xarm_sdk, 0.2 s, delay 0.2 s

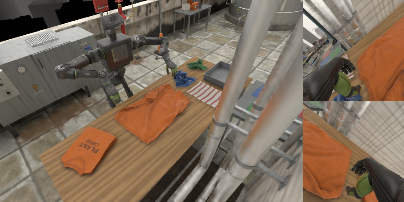R 432 -279 201, 10 -1 -100, 100 0 10, 49, tips 15 15 124, 21 79 125, 4 79 125, -13 79 122, -28 82 109. L 479 290 204, 10 0 -99, -99 0 -10, 49, tips 15 -15 124, 21 -79 125, 4 -79 125, -13 -80 121, -28 -81 109. Base. Camera 1404 -675 1113, -58 45 -68, 64 77 -4
right.set_servo_cartesian([431.8, -278.7, 200.8, 174.5, 0.3, 89.8])
right.set_gripper_position(436)
right.move_thumb(14.8, 14.6, 124.4)
right.move_index(21.4, 78.9, 125.3)
right.move_middle(4.1, 78.8, 125.3)
right.move_ring(-12.7, 79.4, 121.5)
right.move_little(-28.0, 81.8, 109.1)
left.set_servo_cartesian([479.0, 290.4, 203.6, -174.2, -0.2, -90.0])
left.set_gripper_position(436)
left.move_thumb(14.6, -14.7, 124.1)
left.move_index(21.2, -78.5, 125.2)
left.move_middle(3.9, -79.4, 125.4)
left.move_ring(-12.5, -79.5, 121.4)
left.move_little(-28.0, -81.2, 109.0)
base.move(0.0, 0.0, 0.0)

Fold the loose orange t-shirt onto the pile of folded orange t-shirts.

right.set_servo_cartesian([431.8, -277.5, 201.1, 174.4, 0.5, 89.8])
right.set_gripper_position(438)
right.move_thumb(14.8, 14.4, 124.4)
right.move_index(21.3, 78.3, 125.4)
right.move_middle(4.1, 78.1, 125.2)
right.move_ring(-12.6, 78.8, 121.6)
right.move_little(-27.8, 81.2, 109.0)
left.set_servo_cartesian([479.1, 291.5, 203.2, -174.1, -0.4, -90.0])
left.move_thumb(14.6, -14.5, 124.1)
left.move_index(21.2, -78.7, 125.3)
left.move_middle(3.9, -78.6, 125.4)
left.move_ring(-12.5, -79.7, 121.4)
left.move_little(-28.0, -80.6, 109.0)
base.move(6.7, -54.9, 4.7)
